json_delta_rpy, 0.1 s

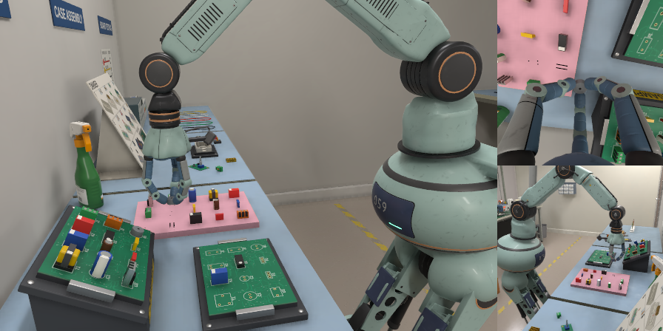R 547 -69 101, 1 0 -100, 41 91 0, 16, tips 0 -16 146, 14 8 146, -14 8 146. Base. Camera 587 687 400, -25 -92 -31, -96 27 -3

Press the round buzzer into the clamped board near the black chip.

{"arm": {"position": {"x": -17.3, "y": 14.6, "z": 1.2}, "rotation": {"roll": 0.2, "pitch": -0.2, "yaw": -8.4}, "grip": 0.01, "thumb": {"thumb_x": 0.0, "thumb_y": 1.6, "thumb_z": -0.7}, "index": {"index_x": -1.6, "index_y": -1.7, "index_z": -0.8}, "middle": {"middle_x": 1.7, "middle_y": -0.6, "middle_z": -0.7}}}
